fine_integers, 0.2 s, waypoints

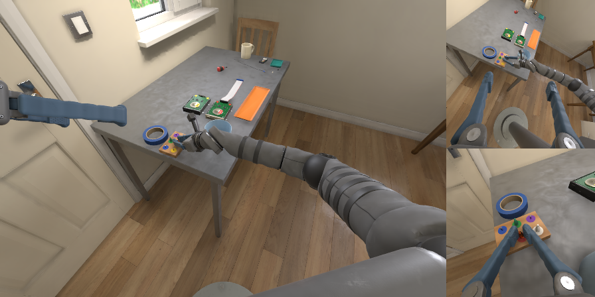R 706 38 39, 65 55 -52, 62 -78 -4, 11. L 405 149 421, 58 -47 -66, -45 -87 22, 124. Camera 97 -18 625, 65 -16 -74, -23 -97 0
70579,3766,3925,-23393,-7872,-12826,1050,40515,14853,42052,25138,-4840,10132,12400

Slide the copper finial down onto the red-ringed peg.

70589,3800,3819,-23403,-7869,-12818,2261,40523,14855,42056,25137,-4840,10133,12400
